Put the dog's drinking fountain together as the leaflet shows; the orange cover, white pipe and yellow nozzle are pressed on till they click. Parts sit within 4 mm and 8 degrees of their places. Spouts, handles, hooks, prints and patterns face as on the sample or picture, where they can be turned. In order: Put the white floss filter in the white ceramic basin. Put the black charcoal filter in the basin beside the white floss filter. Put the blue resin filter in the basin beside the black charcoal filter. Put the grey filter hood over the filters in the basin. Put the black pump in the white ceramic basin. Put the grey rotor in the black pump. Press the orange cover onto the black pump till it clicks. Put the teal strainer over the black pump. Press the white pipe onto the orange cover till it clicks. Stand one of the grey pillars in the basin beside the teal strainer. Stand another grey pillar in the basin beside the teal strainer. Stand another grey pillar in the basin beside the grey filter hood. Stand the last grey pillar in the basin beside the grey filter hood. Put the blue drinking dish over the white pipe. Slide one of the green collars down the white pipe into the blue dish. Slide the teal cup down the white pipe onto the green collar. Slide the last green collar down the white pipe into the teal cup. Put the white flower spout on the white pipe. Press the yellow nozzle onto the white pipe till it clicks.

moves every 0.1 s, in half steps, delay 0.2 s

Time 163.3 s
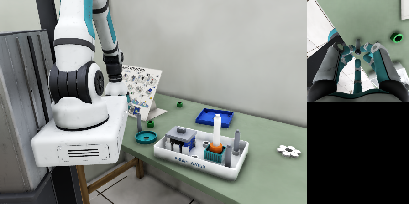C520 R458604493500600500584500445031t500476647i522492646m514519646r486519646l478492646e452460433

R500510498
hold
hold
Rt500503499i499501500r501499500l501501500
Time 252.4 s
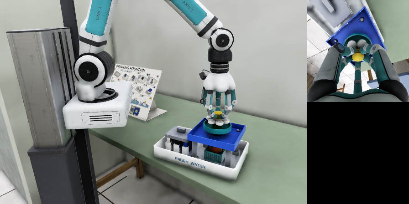C520 R554584435501600498584498445025t500481644i519494645m512517645r488517645l481494644e475457446

R498496498
R498492498
R498490498
hold
hold
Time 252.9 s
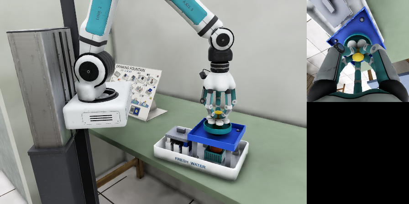C520 R554583435501600498584498445025t500481644i519494645m513517645r488517645l481494645e475457446

Rm479472475l532510475
R498498500
R498504500
R498508500
R498506498
hold
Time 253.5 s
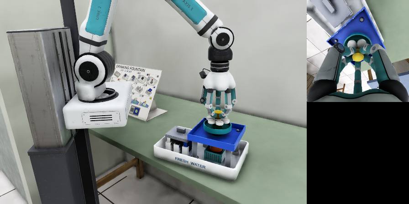C520 R554583435501600498584498445025t500481644i519494645m513517645r488517645l481494644e475457446

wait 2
Rt500492498i505499499m501502498r498502498l497499498
Rt500491497i506498499m504505499r496505499l494498499
Rt500491497i507498499m504506499r496506499l494498499
Rt500488498i507499499m504506499r497506499l493498499
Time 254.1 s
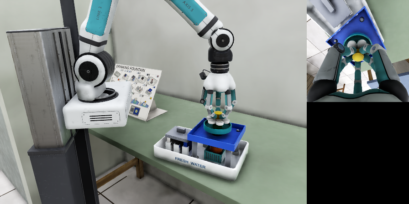C520 R554584435501600498584498445026t500480644i519494645m513517645r488517645l480494644e475457446

Rt500483502i507498499m505507499r496507499l493498499
Rt500485505i510497502m506509502r494509502l489497502
Ri512495503m508511503r492510503l487496504
Ri514495503m507511503r492510503l487496504
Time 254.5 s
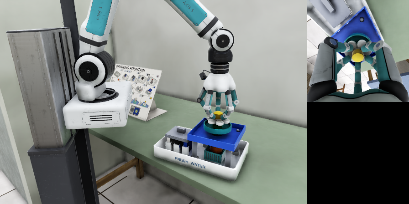C520 R554584435501600498584498445046t500465641i527492643m517523643r483524643l473491642e475457446

Rt500499501l491497502
Ri506498501
hold
hold
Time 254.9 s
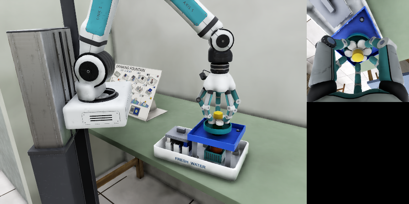C520 R554584435501600498584498445071t500455646i541487646m525535646r475534646l459487646e475457446

R498480500i499500500m500499500r501499500l501500500
R498456500t500502500i496501499m498497500r502497499l503501499
R498430500t500509498i486504496m492489497r509488496l513504496
R496412497t500501500i499500500m499499500r500499500l501500500
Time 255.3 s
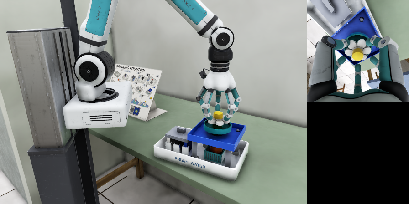C520 R555580435501600498584498445072t500455646i542486646m526536646r475535646l458487646e473456447

R498408498t500506498i491503498m495493498r505493498l509503498
R498418498t500496501i506498502m504505502r496506502l494498502
R498438498
R498460498t500496502l494498502
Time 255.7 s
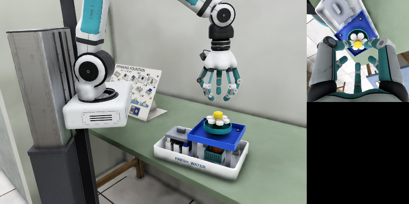C520 R554564435502600498584498445059t500461645i535488645m522530645r479529645l465489645e465454448

R500482498
R498494500
hold
hold
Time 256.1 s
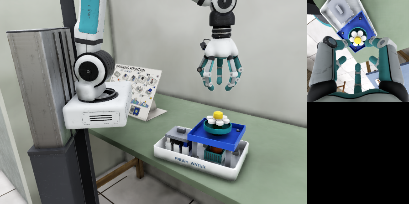C520 R554557435501600498584498445070t500457647i540487646m525535647r475534646l459487647e461453448

R498500498
hold
hold
hold
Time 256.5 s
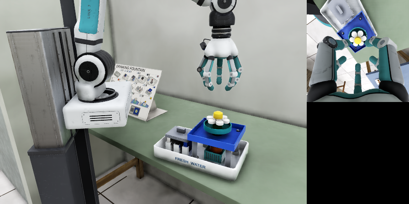C520 R554557435501600498584498445070t500457647i540487646m525535647r475535646l459487647e461453448

hold
hold
hold
hold
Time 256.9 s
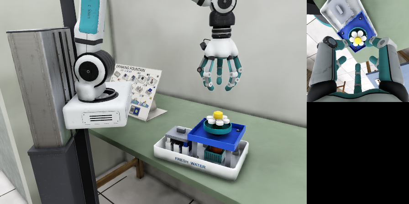C520 R554557435501600498584498445070t500457647i540487646m525535647r475535646l459487647e461453448

done
